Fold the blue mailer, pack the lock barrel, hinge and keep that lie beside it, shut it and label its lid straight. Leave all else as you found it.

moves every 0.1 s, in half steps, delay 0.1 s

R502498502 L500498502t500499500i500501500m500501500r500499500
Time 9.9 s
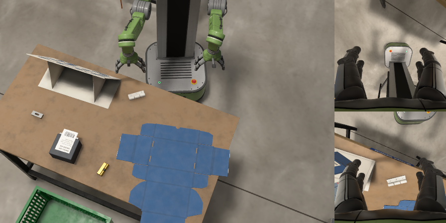C565 R455945522500600500600500504126t518426647i518574647m482574647r482426647e469910593 L561944527500600500400500496126t518574647i518426647m482426647r482574647e570909599

R523492515494500501500t500506500i500494500m500494500r500506500 L500490502492500500500t500494500i500506500m500506500r500494500
R556482534486500499500t500512500i500489500m500489500r500511500 L501474504480500500500t500488500i500512500m500512500r500488500
R556480536484500499500t500511500i500489500m500489500r500511500 L503472507478500500500t500489500i500511500m500511500r500489500
R530486522t500509499i500490499m500490499r500510499 Lt500491500i500511500m500511500r500489500
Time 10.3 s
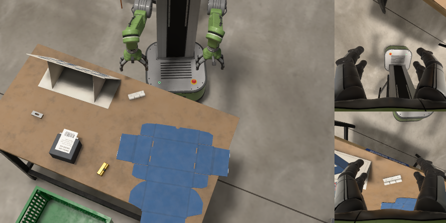C565 R462942527500600492600500504110t518437647i518563647m482563647r482437647e472913601 L561941527500599490400500496110t518563647i518437647m482437647r482563647e570912603

Rt500506500i500496500m500496500r500504500 L500496502496500499500t500494500i500511500m500511500r500489500
Rt500505500i500496500m500496500r500504500 L498500498t500495500i500511500m500511500r500489500
Rt500498501i500493501m500493501r500507501 Lt500495500i500511500m500511500r500489500
R500500500t500494500i500500499m500500499r500500499 Lt500493500i500511500m500511500r500489500
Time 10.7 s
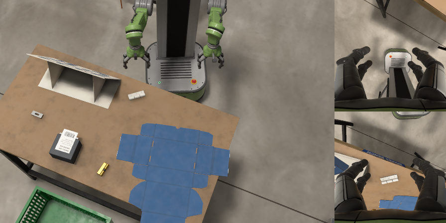C565 R463942527500600492600500504098t518443647i518556647m482556647r482444647e472913601 L561940527501599488400500496089t518555647i518450647m482450647r482550647e570913603

Rt500501500i500499500m500499500r500501500 Lt500492500i500511500m500511500r500489500
Rt500509500i500490500m500490500r500510500 Lt500492500i500511500m500511500r500488500
Rt500503500i500499500m500499500r500501500 Lt500491500i500512500m500512500r500488500
Rt500500499i500502500m500502500r500498500 Lt500491500i500512500m500512500r500488500
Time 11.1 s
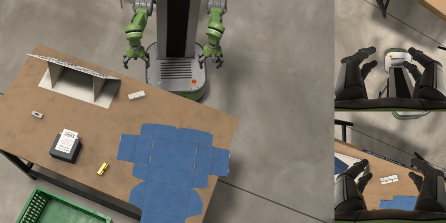C565 R463942527501600492600500504088t518446647i518550647m482550647r482450647e472913601 L562940528501599488400500496065t518545647i518463647m482463647r482536647e570913603

Lt500492500i500512500m500512500r500488500
Lt500489500i500506500m500506500r500494500
Lt500488500i500506500m500506500r500494500
Lt500488500
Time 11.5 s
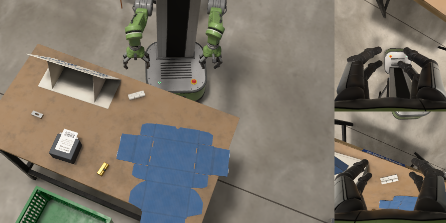C565 R463942527501600492600500504095t518444646i518555647m482555647r482445647e472913601 L562940527501599488400500496042t518532647i518474647m482474647r482526647e570913603

Lt500497499i500507499m500507499r500493499
R502498500 Lt500498500i500502500m500502500r500499500
R510496471 L510494500496500501500t500497499i500503499m500503499r500497499
R523492437 L520488500490500500500t500489497i500511496m500511496r500489496
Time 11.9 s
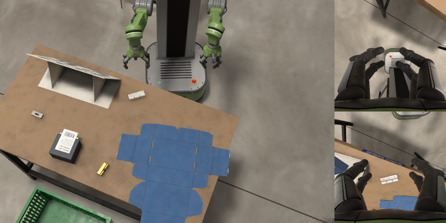C565 R464941525501600492600500504095t518444646i518555647m482555647r482445647e472913599 L562940528500599487400500496031t518526647i518479647m482479647r482522647e571913603

R545486430496500501500 L529484500488500500500t500497500i500498500m500498500r500501500
R566480444492500500500e512496460 L529484500486500499500i500496501m500496501
R583478472486500499500 L531484500486500499500r500507502
R593476496484500499500e523508509 L530482502486500499500e505506517
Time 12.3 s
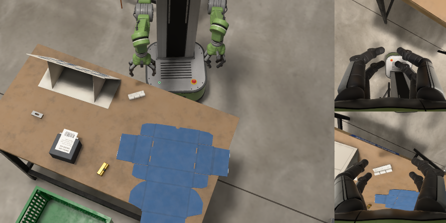C565 R476938513500599488600500504095t518444646i518555647m482555647r482445647e474912590 L568937526501597478400500496028t518522646i518478646m482478646r482521646e572916606

R595476515480500498500e521514527 L530482502486500499500e505500517
R593478523478500498500 L528484502486500499500
R589480532478498498500 L529484500488500500500
R584480538478498500500 L527482497488500500500
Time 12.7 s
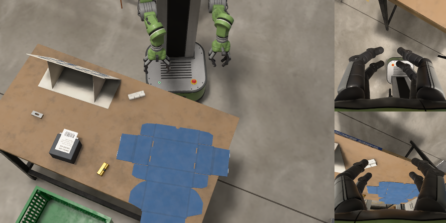C565 R495934517501596473600500504095t518444646i518555647m482555647r482445647e478916596 L574933526501595468400500496029t518523647i518478646m482478646r482523647e572917610

R558488528484500499500e505514534 L519490498490500498500
R526494513e500502518
R503498505e499498506 L500498502
Re500500502 L498498502500500500500
